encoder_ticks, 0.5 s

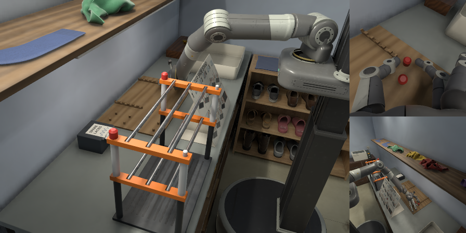R joints -23 85 -36 85 102 -22 72, 722 -244 41, 41 -72 -56, -83 -55 11, 38, tips 0 -32 176, 30 124 157, 0 30 178, -30 125 157. Torso joints 913. Base. Camera 262 1267 820, 22 -81 -54, -95 -30 5
1790,3014,1635,3014,3212,1798,2866,38,0,-32,176,30,124,157,0,30,178,-30,125,157,913,0,0,2048

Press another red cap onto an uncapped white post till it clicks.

1803,3031,1638,2991,3215,1795,2866,39,0,-32,175,30,124,158,0,29,178,-30,125,157,913,0,0,2048
